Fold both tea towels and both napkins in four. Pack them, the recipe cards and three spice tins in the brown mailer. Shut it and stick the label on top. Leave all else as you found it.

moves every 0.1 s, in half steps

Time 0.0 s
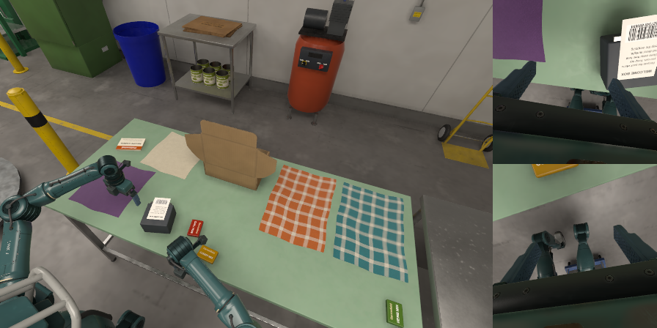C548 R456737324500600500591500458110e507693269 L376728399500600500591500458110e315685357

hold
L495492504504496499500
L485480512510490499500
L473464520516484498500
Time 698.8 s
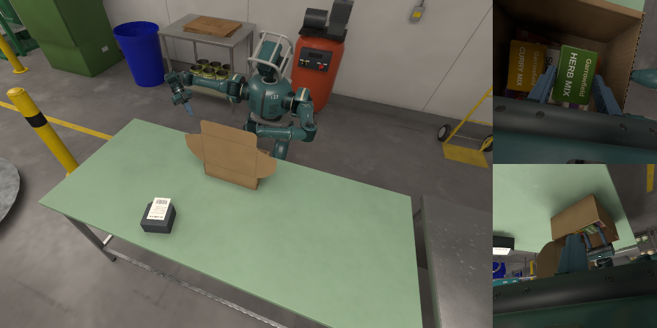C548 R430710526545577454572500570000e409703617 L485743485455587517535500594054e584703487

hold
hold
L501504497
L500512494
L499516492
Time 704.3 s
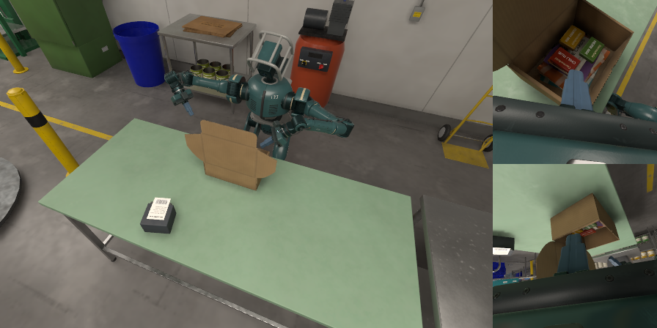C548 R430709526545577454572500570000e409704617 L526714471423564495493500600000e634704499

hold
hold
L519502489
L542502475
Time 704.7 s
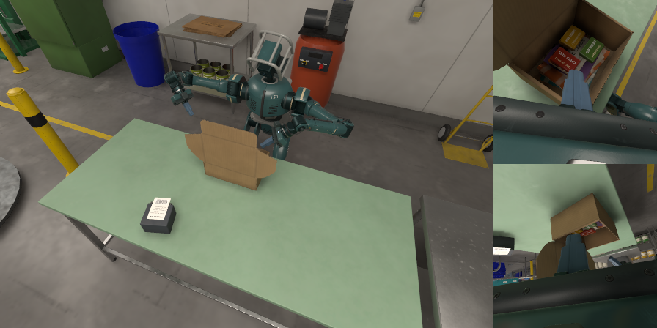C548 R430710526545577454572500570000e409703617 L527715470423564495493500600000e635705499

L563502457
L569500444
L565502439
L557504438
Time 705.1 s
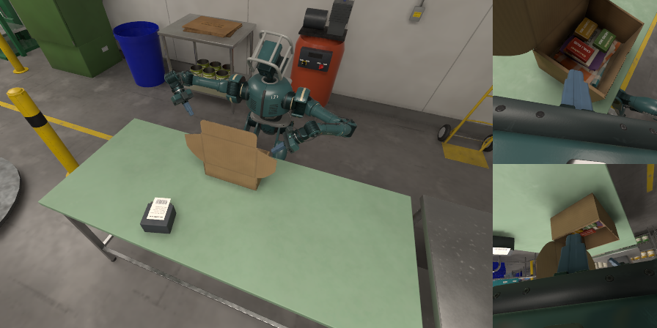C548 R430710526545577454572500570000e409703617 L541715460423564495493500600000e640707502

L547502435e497498499
L536502434
L524502436
L514504438
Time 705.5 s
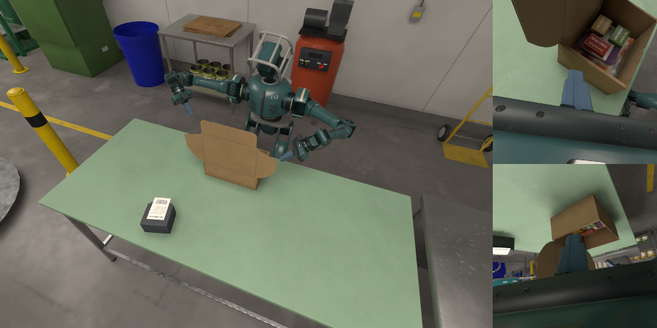C548 R430709526545577454572500570000e409704617 L549715446423564495493500600000e638707501

L504506433
L493506426
L484504419
L474506420e422484464
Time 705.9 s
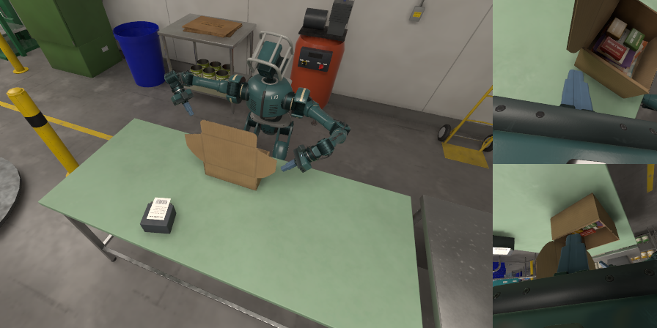C548 R430709526545577454572500570000e409704617 L549717431423564495493499600000e627707494

L455508433
L440510449
L436514476
L443512501
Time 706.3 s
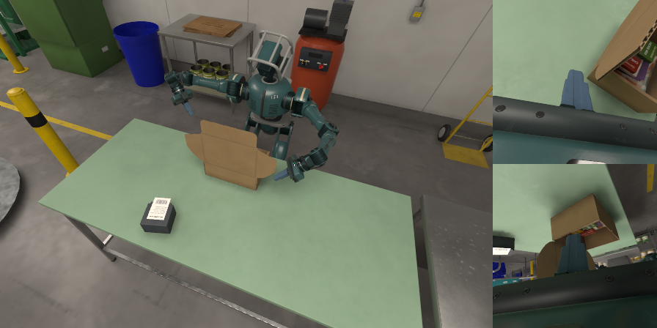C548 R430710526545577454572500570000e409703617 L538719421424564496494499600000e611704489

L456508513
L465506514
L480504509
hold
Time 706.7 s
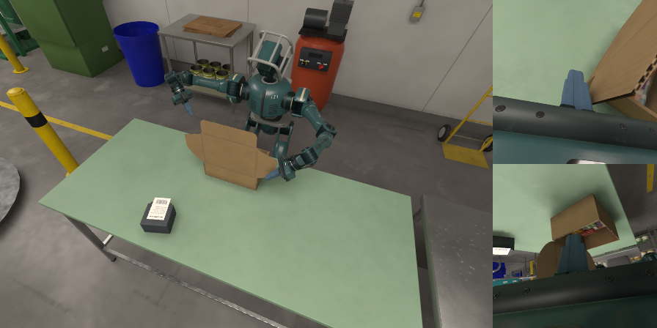C548 R430710526545577454572500570000e409703617 L530720423424564495493500600000e609706488

L500498500
hold
hold
L502500506
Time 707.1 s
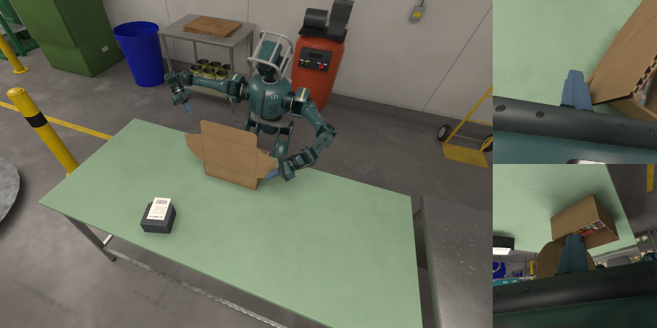C548 R430710526545577454572500570000e409703617 L530720423424564495493500600000e609706488

L503500514
L505500521
L509500525
L512500528e538498512
